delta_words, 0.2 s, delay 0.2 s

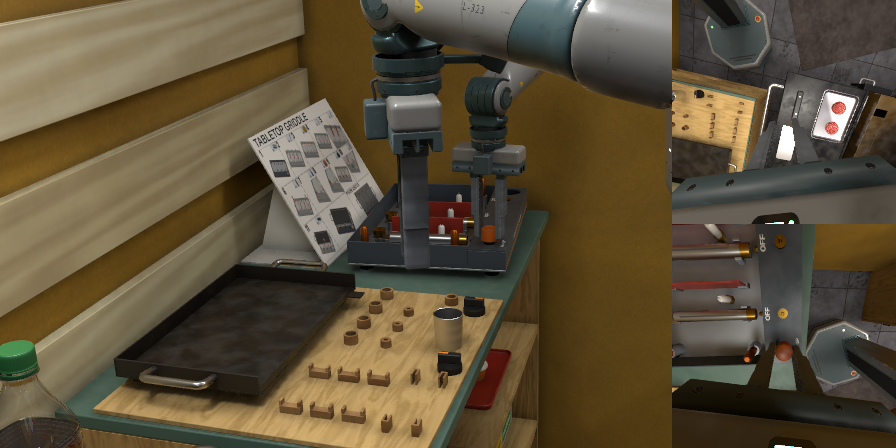R 259 582 1694, 0 100 1, 89 0 -45, 30. L 62 329 907, 0 100 0, 3 0 -100, 28. Base. Camera 1528, -2 31 95, 100 6 0

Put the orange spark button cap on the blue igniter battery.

R down 1 tipaway 0 open 15 L right 0 B500500500
